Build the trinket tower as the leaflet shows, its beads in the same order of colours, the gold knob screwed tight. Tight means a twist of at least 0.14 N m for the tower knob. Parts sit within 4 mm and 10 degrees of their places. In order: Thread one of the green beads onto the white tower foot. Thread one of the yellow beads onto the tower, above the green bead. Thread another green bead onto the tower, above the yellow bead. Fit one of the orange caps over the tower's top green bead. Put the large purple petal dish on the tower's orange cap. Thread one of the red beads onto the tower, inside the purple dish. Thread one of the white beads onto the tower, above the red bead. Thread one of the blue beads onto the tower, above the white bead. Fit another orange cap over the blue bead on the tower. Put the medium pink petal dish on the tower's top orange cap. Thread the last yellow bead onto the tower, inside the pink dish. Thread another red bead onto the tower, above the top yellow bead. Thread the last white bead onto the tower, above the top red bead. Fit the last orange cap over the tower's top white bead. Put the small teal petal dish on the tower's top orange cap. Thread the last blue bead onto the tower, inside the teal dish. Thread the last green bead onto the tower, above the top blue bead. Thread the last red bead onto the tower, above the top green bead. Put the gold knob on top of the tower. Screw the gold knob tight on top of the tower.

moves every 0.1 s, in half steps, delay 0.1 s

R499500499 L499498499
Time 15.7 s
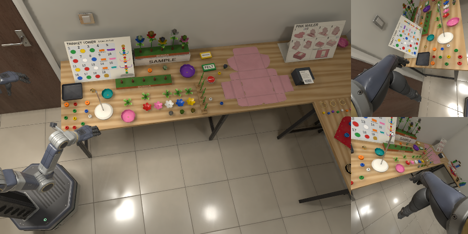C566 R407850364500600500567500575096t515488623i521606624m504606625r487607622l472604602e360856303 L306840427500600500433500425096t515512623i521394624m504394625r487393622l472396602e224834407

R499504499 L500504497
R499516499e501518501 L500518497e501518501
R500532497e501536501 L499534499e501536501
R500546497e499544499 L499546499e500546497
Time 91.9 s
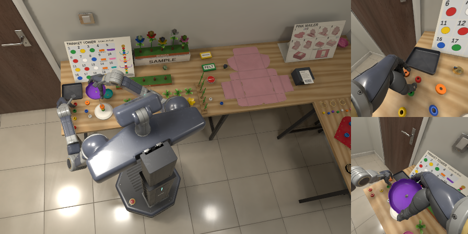C566 R409846435472593475434500575096t515483621i521606624m504604625r487598622l473597606e493858431 L356907440524590535583500445025t515481624i515426625m506456574r490460566l479461559e394870333

R503504500 L503500500
R503528500 L507514505
R503558500t500508501m500495500 L511530509
R503582497 L512538513
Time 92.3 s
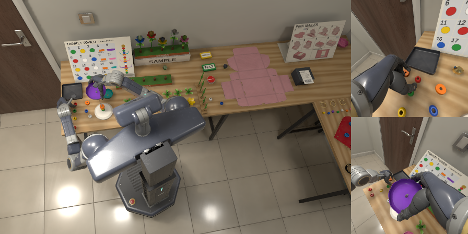C566 R409851435472593475434500575096t515483621i521606624m504604625r487598622l473597606e496862429 L357910440524590535583500444025t515481624i515426625m506456574r490460566l479461559e395871334

R503596500 L511540515e498498513
R503602500 L511532512
R501602499e547538460 L508522509
R503602497t497507502m500494501r500497501e544532462 L506510503
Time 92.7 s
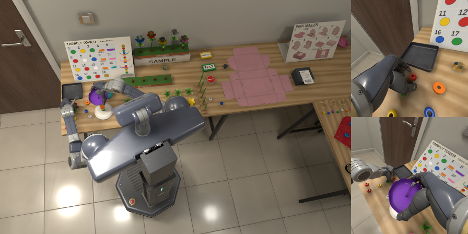C566 R409875435472593475434500575096t517484621i521607623m504605625r487598622l473597606e506871420 L359918444524591535583500444025t515481624i515426625m506456574r490460566l479461559e395871336

R503598500
R501580499
R501558499r500499500
R503530500
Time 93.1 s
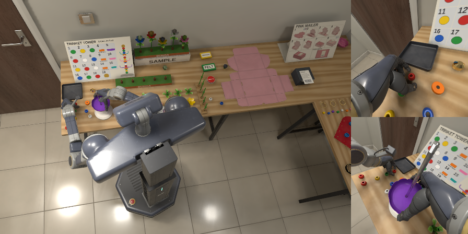C566 R409891435472593475434500575096t515483621i521607623m504604625r487598622l473597606e512876413 L359918444524590535583500445024t516481624i515426625m506456574r490460566l479461559e395871336

hold
R503500500
Lt499501500
Lt498501500
hold
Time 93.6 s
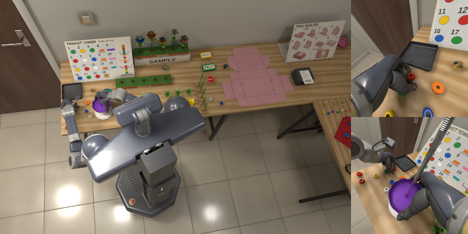C566 R409894435472593475434500575096t516484621i521607623m504605625r487598622l473597606e512876412 L359918444524590535583500445024t516480624i515426625m506456574r490460566l479461559e395871336

Rt499505501i500494502m501495500 Lt499497500i500502500
Rt499502501i500498501m500498501r500499500 Lt499495500i499504500
Rt500499500i500501500m500501500r500501500
R501500499t500499499i500502499m500502500r500502500l500502499 Lt500495500i500504500
Rt500498498i500503498m500503499r500504500l500503499 Lt499495500i500504500
Rt500496497i500506496m500504498r500505500l500504498 Lt499495500i500504500
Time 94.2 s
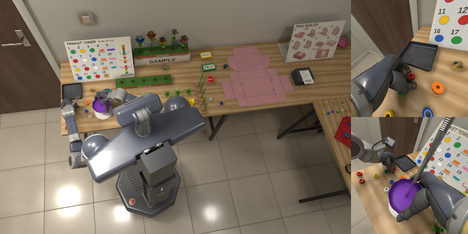C566 R409894435472593475434500575096t516481620i521609622m504607625r487600622l472598605e513876412 L359918444524590535583500445018t516477625i515430625m506456574r490460566l479461559e395871336

Rt500493495i500511492m500512492r501514495l500514491 Lt499495500i500504500
Rt499494496i500508494m500512492r501518492l500515490 Lt499494499i500504500
Ri500505497l500511492 Lt499494499i500505500
Rm500504498r500508495l500505496 Lt499494500i500505500
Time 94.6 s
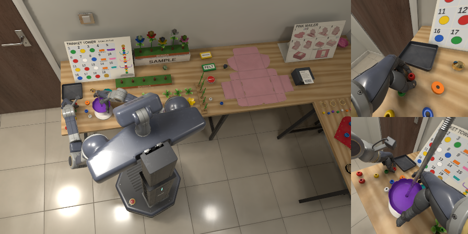C566 R409894435472593475434500575096t515474615i522619616m504619617r488618615l473612596e513876412 L359918444524590535583500444011t516472624i515435625m506456574r490460566l479461559e395871336

Rl499505496 Lt499500500i500501500
Rr500501499 Lt500496499i501505499m500500499r500500499
R503496500 L503498500t500494498i501507498m500500497r500500497l500500498
R507480505 L503478500
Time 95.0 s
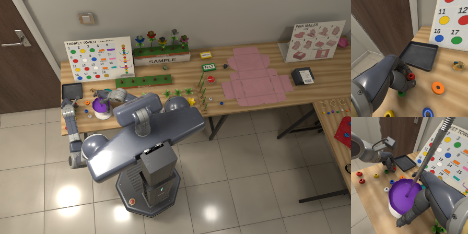C566 R409894435472593475434500575096t515473615i522620616m504620616r487621613l472616593e513876412 L359918444524591535583500445009t516471624i516437625m506456573r490460565l479461559e395871336

R512462510 L504454499500502500500t500493498m500500497r500500497l501500497
R522446518 L510432496500508500500t500496499i500504499m500500497r500500497
R530440527 L520422495500514500500m500500497l500499498
R540450547 L534420493500522500500m500500497r500499498e475484490
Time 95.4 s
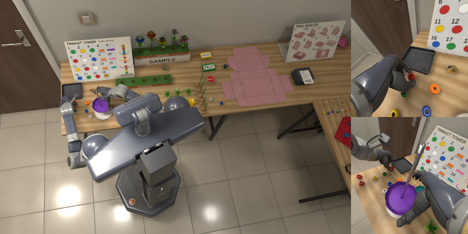C566 R413883439472593476434500575096t515473615i522620616m504620616r488621613l472617593e512875415 L361905443526590534580500440009t515471624i515437625m506456569r490460561l479461555e393869335

R548468564 L543422491500530500500e471480489
R547482563 L547424492500534500500e471478492
R537490550 L549426491500536500500t501495499i501505499e469476496
R521496526 L550426489500536500500t501494499l500499499e467474500
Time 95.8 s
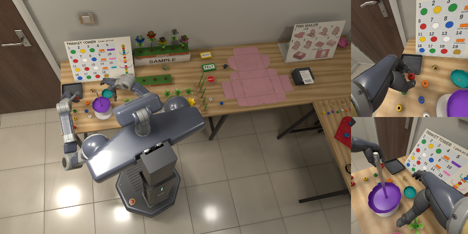C566 R422879452472593475434500575096t515473615i522620616m504620616r488621613l472617593e515874418 L371889441533591527564500423009t515471624i515437625m506456568r490459560l478460555e387865333

L549424491500536500500t501493499i501506499m500500499r500499499e467470506
R501500499 L549424491500536500500t501492498i501507498m500500498r500499498l500499499e467468511
L549426491500534500500t501494499l501500499e467466514
L549426491500534500500t501493499e465464518
